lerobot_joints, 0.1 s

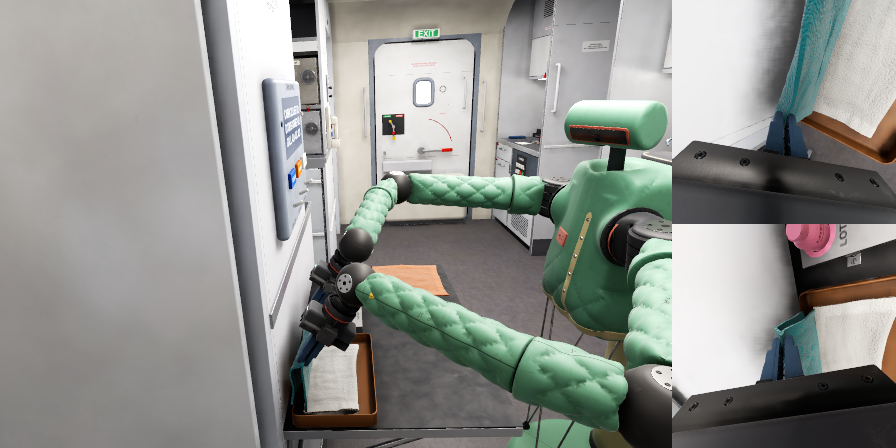R joints 95 13 -95 90 -120 80 -8, 887 155 147, 57 -1 -82, -82 1 -57, 4. L joints 85 59 -81 104 63 -70 -43, 889 371 145, 57 0 -82, -82 1 -57, 4. Torso joints 578. Base. Camera 776 1135 694, 4 -95 -31, -100 -2 -5
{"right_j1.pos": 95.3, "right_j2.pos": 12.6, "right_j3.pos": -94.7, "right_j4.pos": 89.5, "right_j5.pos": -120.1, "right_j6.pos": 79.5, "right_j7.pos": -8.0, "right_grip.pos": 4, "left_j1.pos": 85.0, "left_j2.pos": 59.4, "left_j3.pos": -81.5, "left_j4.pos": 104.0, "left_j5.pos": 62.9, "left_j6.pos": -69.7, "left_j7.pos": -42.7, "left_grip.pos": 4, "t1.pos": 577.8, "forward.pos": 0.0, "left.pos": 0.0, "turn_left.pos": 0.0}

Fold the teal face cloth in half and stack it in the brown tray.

{"right_j1.pos": 94.8, "right_j2.pos": 12.9, "right_j3.pos": -95.1, "right_j4.pos": 90.6, "right_j5.pos": -120.9, "right_j6.pos": 79.5, "right_j7.pos": -7.0, "right_grip.pos": 2, "left_j1.pos": 84.3, "left_j2.pos": 59.9, "left_j3.pos": -81.6, "left_j4.pos": 105.0, "left_j5.pos": 62.1, "left_j6.pos": -69.3, "left_j7.pos": -42.0, "left_grip.pos": 2, "t1.pos": 577.8, "forward.pos": 0.0, "left.pos": 0.0, "turn_left.pos": 0.0}
